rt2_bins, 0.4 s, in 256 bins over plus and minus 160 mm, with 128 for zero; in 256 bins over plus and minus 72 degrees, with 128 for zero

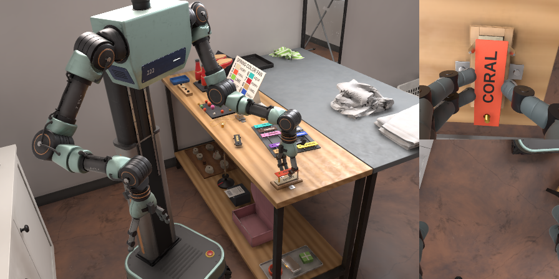R 347 -385 146, 0 0 -100, 0 100 0, 126, tips 0 -75 146, 12 74 147, -12 74 147. L 509 236 60, 0 0 -100, 87 -49 0, 25, tips 0 21 145, 12 -21 147, -12 -21 146. Base. Camera 1056 -906 976, -55 66 -51, 79 60 -7

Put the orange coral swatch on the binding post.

0 128 128 128 128 128 128 0 128 128 128 128 128 128 128 128 128 128 128 109 128 128 128 232 128 139 132 128 119 131 128 121 130 128 128 128
